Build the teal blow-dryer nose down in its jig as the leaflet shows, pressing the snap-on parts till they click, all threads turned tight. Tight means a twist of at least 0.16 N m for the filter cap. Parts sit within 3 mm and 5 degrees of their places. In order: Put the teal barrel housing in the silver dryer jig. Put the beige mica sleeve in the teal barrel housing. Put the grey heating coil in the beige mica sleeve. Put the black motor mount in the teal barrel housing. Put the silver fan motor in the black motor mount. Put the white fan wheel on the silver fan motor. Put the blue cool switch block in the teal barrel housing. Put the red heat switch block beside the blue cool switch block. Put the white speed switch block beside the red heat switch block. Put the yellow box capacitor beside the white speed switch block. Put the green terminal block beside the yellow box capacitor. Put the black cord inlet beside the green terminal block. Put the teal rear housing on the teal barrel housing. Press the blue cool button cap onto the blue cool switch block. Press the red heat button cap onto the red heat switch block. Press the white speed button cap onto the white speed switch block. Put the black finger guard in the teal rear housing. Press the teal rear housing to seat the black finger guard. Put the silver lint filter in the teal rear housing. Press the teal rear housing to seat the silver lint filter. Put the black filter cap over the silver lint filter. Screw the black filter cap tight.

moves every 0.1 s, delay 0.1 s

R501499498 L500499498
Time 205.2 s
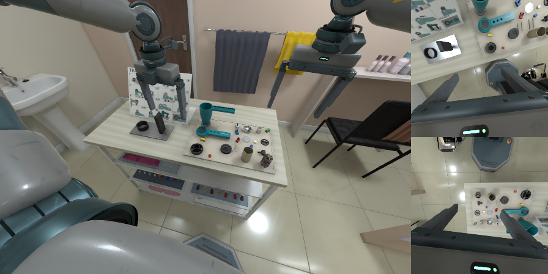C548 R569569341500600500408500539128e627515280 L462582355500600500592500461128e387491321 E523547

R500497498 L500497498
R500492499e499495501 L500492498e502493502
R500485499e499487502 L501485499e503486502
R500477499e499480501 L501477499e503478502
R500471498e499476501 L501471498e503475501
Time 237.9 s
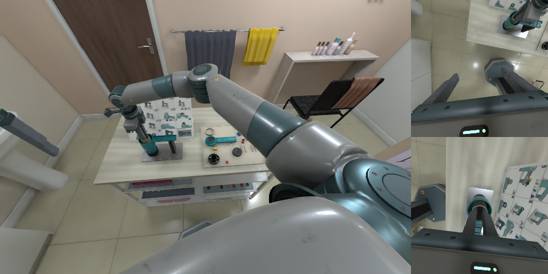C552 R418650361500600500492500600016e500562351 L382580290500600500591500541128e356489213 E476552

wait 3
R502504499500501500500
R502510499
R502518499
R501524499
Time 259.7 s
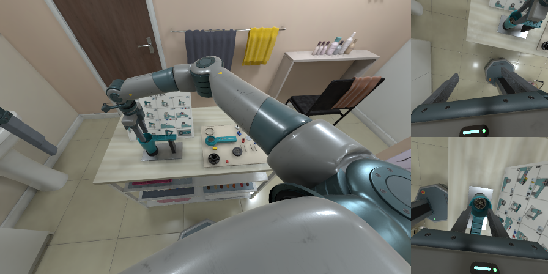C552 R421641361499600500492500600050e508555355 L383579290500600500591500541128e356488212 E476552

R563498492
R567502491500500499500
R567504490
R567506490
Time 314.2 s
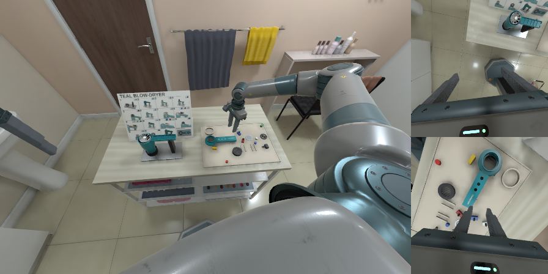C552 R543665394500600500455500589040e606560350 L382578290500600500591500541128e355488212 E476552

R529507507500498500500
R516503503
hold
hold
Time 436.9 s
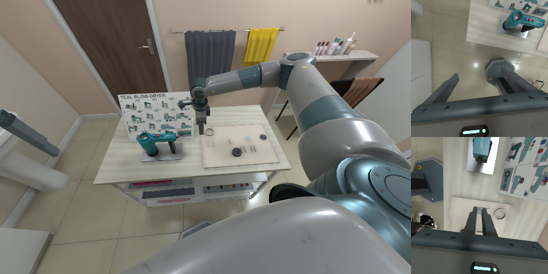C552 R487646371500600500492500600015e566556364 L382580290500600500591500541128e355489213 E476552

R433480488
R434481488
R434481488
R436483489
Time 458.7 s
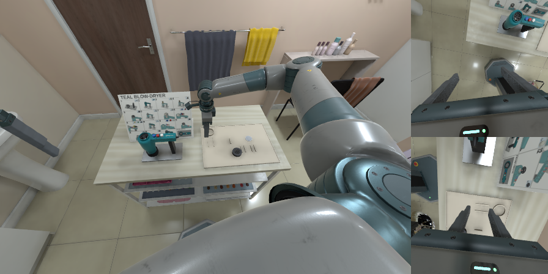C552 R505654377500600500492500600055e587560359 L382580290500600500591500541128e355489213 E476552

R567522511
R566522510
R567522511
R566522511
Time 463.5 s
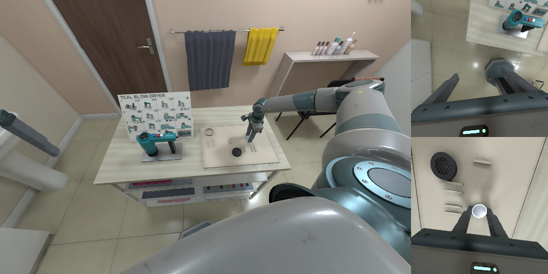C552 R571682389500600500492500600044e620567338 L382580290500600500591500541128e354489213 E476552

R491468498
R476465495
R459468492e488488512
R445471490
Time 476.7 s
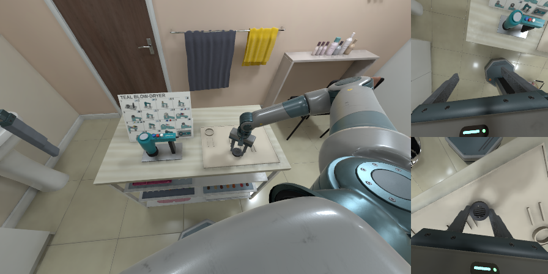C552 R547683361500600500414500551058e615567343 L382580290500600500591500541128e355489213 E476552

R499485499
R497474499500499500500
R491467499500497500500
R476463499500492500500e489486510
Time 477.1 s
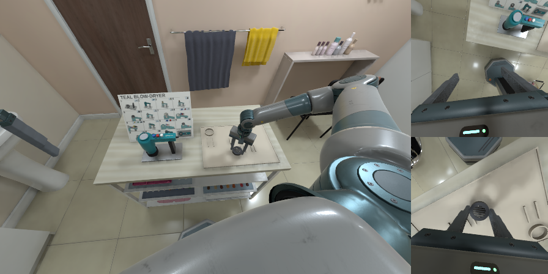C552 R546676361500600500413500550058e617564342 L382580290500600500591500541128e354489213 E476552

R460464499500487500500e474487520
R446467499500482500500e461488528
R439469499500480499500e452491531
R436471499500479500500e446490531
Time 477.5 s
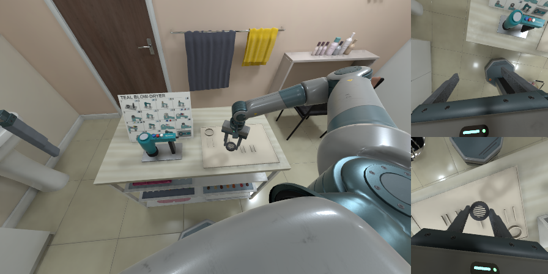C552 R530664361500600500406500533058e606560350 L382580290500600500591500541128e354489213 E476552

R435471499500479500500
R436472499500479500500
R437472499500479500500
R436472499500478501500
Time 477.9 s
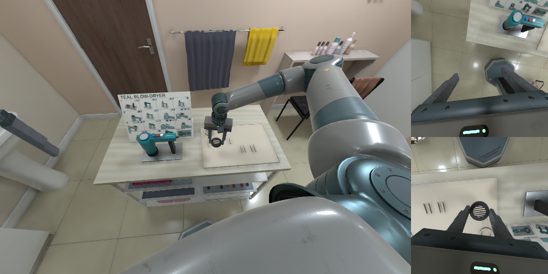C552 R511656361500600500401500511058e592557357 L382580290500600500591500541128e355489213 E476552

R436472499500478501500
R435472498500479501500e438485514
R436472498500479500500
R436473499500479500500
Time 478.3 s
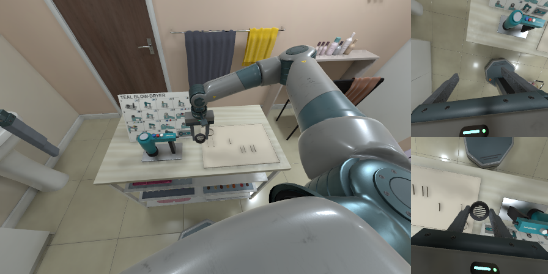C552 R486646361500600500402500483058e567551364 L382580290500600500591500541128e355489213 E476552

R435474499500478501500
R435478499501478501500
R434481499501478501500
R433485499501478501500
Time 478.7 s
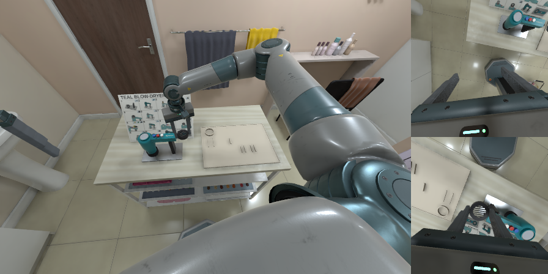C552 R464638361500600500410500457058e546549365 L382581290500600500591500541128e355489213 E476552

R432488499500478501500
R432490499501477501500e431499487
R432492499501477501500
R434493500501478501500
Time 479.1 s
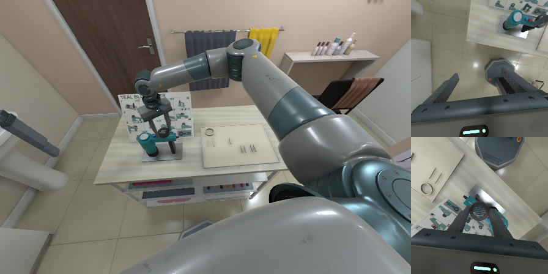C552 R443635361500600499422500437058e529548362 L382580290500600500591500541128e355489213 E476552

R438496499501479501500
R448502500501482501500
R460508500501486501500
R476513500501491501500
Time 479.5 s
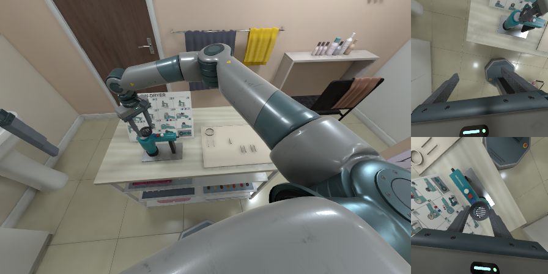C552 R420634361500600499441500419058e505551354 L382580290500600500591500541128e356489213 E476552

R489514500
R498511500
hold
hold
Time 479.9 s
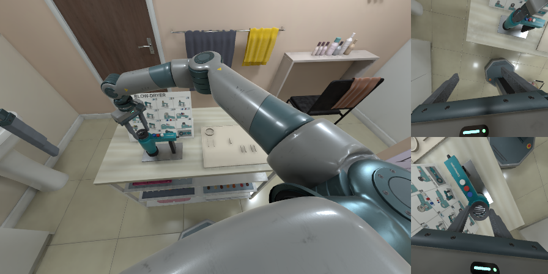C552 R417638361499600500444500417058e501554352 L383580290500600500591500541128e356489213 E476552

hold
hold
hold
hold
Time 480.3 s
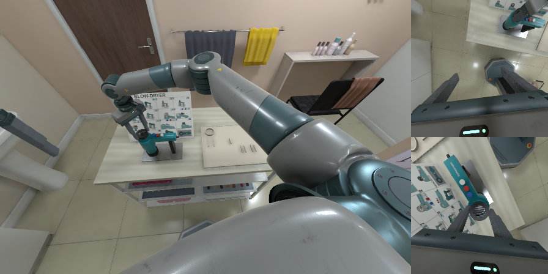C552 R417638361499600500444500417058e501554352 L382580290500600500591500541128e356489213 E476552

R503498500
hold
R503498500
hold
hold
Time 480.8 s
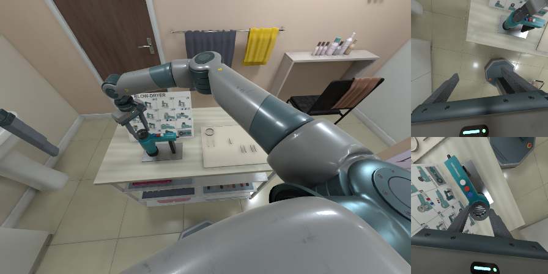C552 R417638361499600500444500417058e502554352 L382580290500600500591500541128e356489213 E476552

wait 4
R502501499
R502503499500500499500
R503505499
R503506499
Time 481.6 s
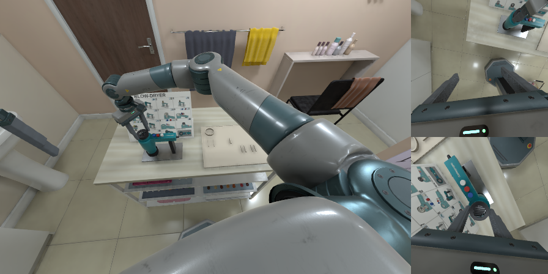C552 R418639361500600500444500417058e501554352 L382580290500600500591500541128e356489213 E476552

R502506500
R502506500
R502506500
R502505499
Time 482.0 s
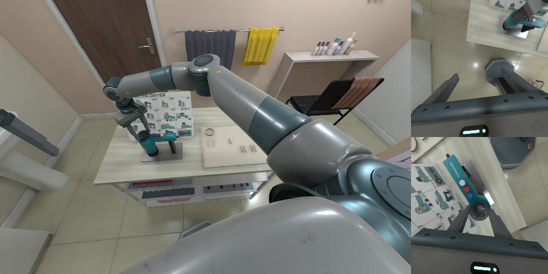C552 R418641361500600500444500417058e501555352 L382580290500600500591500541128e356489213 E476552

hold
R501499499
hold
hold
hold
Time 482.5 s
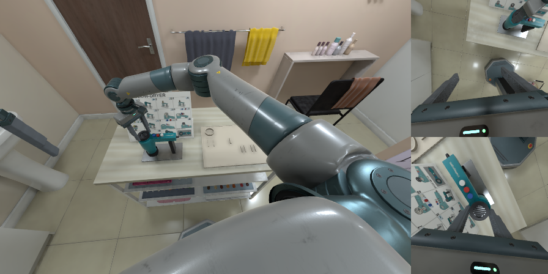C552 R418642361500600500444500417058e501556352 L382580290500600500591500541128e355489213 E476552

R502499499
hold
R502499499500512500500
R501500499500533500500
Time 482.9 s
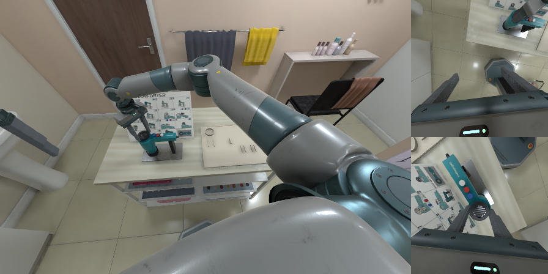C552 R418642361500600500444500417058e501556352 L382580290500600500591500541128e356489213 E476552

R501500499500553500500
R502500499500563500500
R502500499500566500500
R502500499500567500500
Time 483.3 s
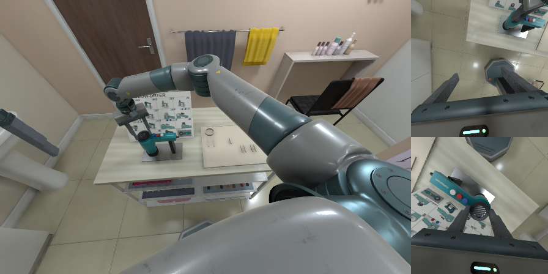C552 R418642361500600500407500463058e501555352 L382580290500600500591500541128e356489213 E476552

R502500499500567500500
R502500499500567500500
R502500499500567500500
R502500499500567500500e497498498
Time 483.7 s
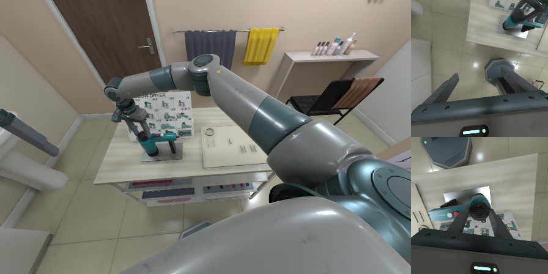C552 R418642361500600500409500541058e501555352 L382580290500600500591500541128e356489213 E476552

R503500499500567500500
R503500499500567500500
R503500499500568500500
R502500499500568500500
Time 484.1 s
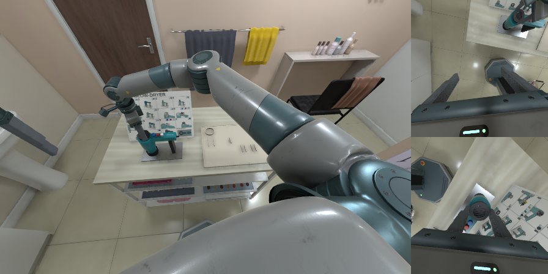C552 R418641361500600500465500594058e501552352 L383579290500600500591500541128e356488212 E476552

R502500499500568500500
R502500499500567500500
R502500499500567500500
R502500499500567500500e496496497
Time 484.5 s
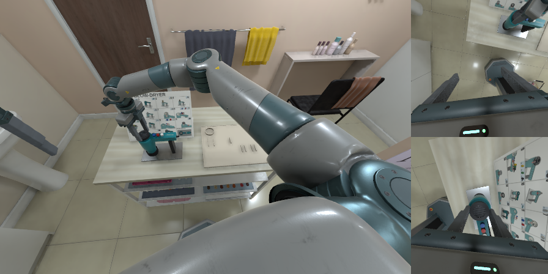C552 R418641361500600501544500590058e500551351 L383579290500600500591500541128e356488212 E476552

R502500499500567500500
R502500499500567500500
R502500499500567500500
R502500498500567500500
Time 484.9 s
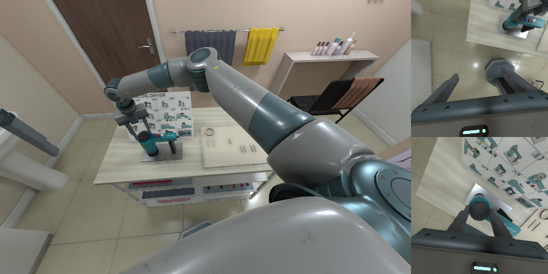C552 R418642361500600501595500531058e499550351 L382580290500600500591500541128e356489213 E476552

R502500498500567500500
R502500498500567500500
R501500498499568500500
R501500499499568500500e495495496
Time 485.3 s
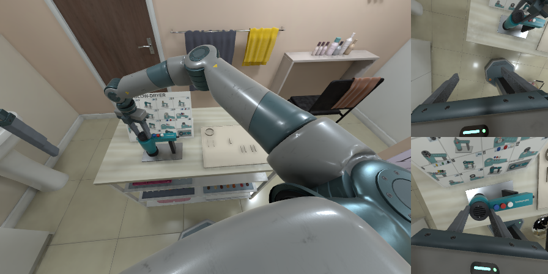C552 R418642361500600501589500454058e499549351 L382580290500600500591500541128e355489213 E476552

R501500499500555500500
R501500499500534500500
hold
hold
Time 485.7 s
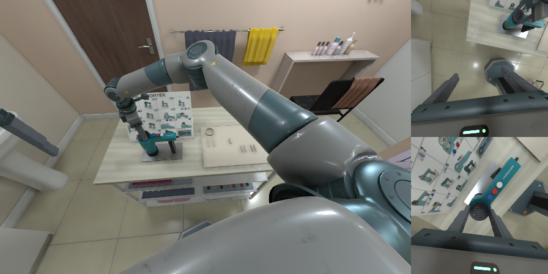C552 R418642361500600500548500412058e498547350 L382580290500600500591500541128e355489213 E476552

hold
hold
R502499499500500500500
hold
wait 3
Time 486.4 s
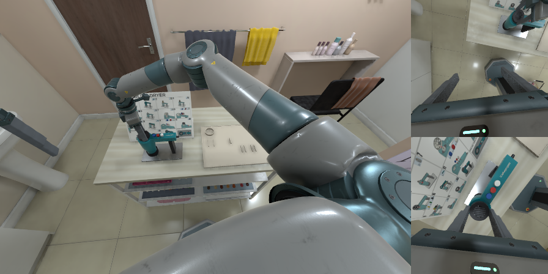C552 R418642361500600500546500411058e498546350 L382580290500600500591500541128e356489213 E476552

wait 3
R501499499500500500510
R501499499500500500504
R501498499500498500500
R501496500500491500500
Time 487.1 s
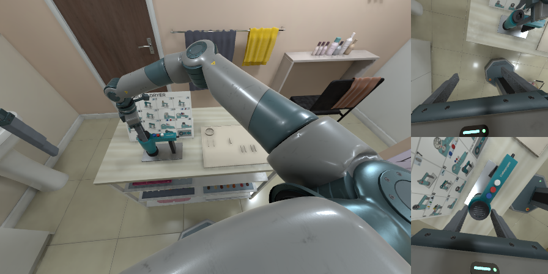C552 R418642361501600500547500412062e498546350 L382580290500600500591500541128e356489213 E476552

R501494500500480500505
R501494500500462500500
R501496500500445500500
R501498499500434501500
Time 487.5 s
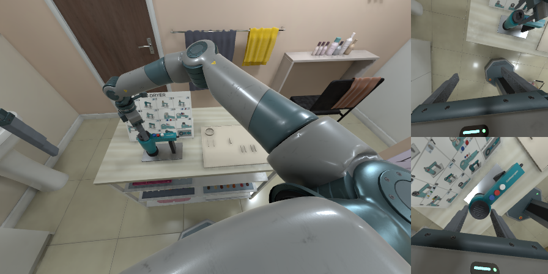C552 R418641361501600500570500429067e498546350 L383580290500600500591500541128e356489213 E476552

R502499499500431501500
R502500499500430500500
R501499500500430500500
R501499500500430500500
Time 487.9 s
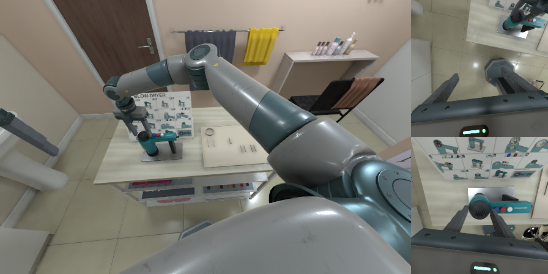C552 R418641361500600500599500513067e499549351 L382580290500600500591500541128e356489213 E476552

R501499499500430500500
R502499499500429500500
R502499499500429500500
R502499499500430501500
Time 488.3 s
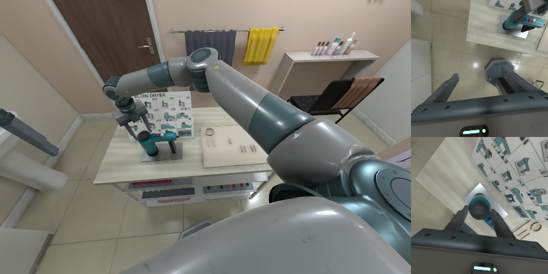C552 R418641361500600500557500582067e500552351 L382580290500600500591500541128e356489213 E476552

R502499499500430501500
R502499499500430500500
R501499500500430500500
R501499500500430500500
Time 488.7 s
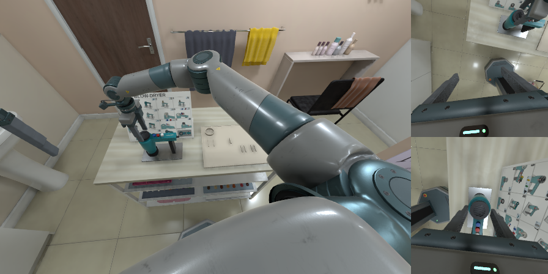C552 R418640361500600500477500597067e501553352 L382580290500600500591500541128e356489213 E476552

R501499500500430500500
R502499499500429500500e499503499
R502499499500429500500 Le500501503
R502499499500430500500
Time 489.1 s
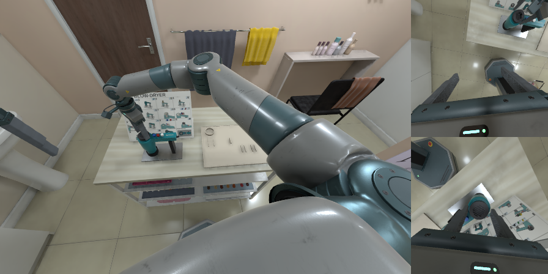C552 R418640361500600500412500548067e501553352 L382579290500600500591500541128e356488212 E476552

R501498499500430500500
R502500499500430500500
R501499499500430500500
R502498500500430500500
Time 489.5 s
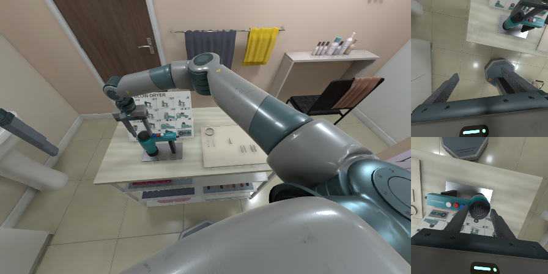C552 R418640361500600500406500467067e501555352 L382580290500600500591500541128e356488213 E476552

R502499499500433500500
R502502499500446500500
R501505499500463500500
R501504499500481500500
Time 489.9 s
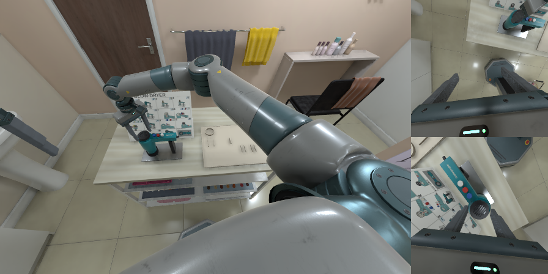C552 R418641361500600500447500415067e501556352 L382579290500600500591500541128e356488213 E476552

R501502499500492500500
hold
hold
hold
R502499499500500500460
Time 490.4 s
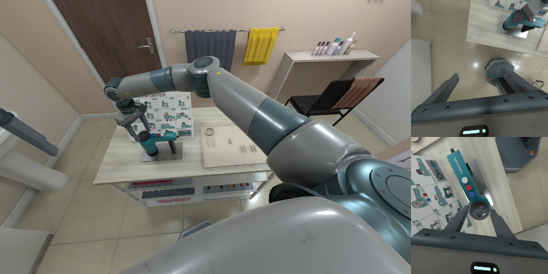C552 R418642361500600500453500412067e501557352 L382579290500600500591500541128e356488213 E476552

R502499499500500500460
R502499499500500500460
R502499499500500500490
R502499500500500500490
R502499500500500500490
hold
